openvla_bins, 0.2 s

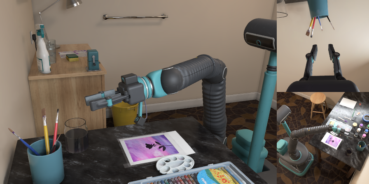R -117 27 664, -89 26 -37, 43 23 -87, 35. Camera 465, 1 -93 -36

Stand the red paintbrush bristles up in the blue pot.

137 120 129 128 128 128 198
